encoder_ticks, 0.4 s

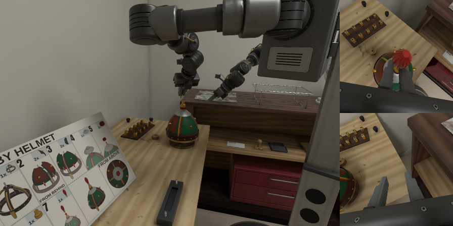R joints 63 43 -106 122 -18 -69 -68, 495 -187 186, 69 13 -72, 18 -98 -1, 34. L joints 86 33 -104 127 -54 -42 -44, 499 104 286, 49 -35 -80, -58 -81 0, 12. Torso joints 915. Base. Camera -80 914 524, 59 -74 -33, -78 -63 1
2761,2535,846,3441,1842,1266,1278,34,3030,2418,866,3488,1439,1572,1544,12,915,0,0,2048

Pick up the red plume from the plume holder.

2761,2536,846,3441,1843,1266,1277,34,3012,2393,859,3489,1434,1543,1562,0,915,0,0,2048
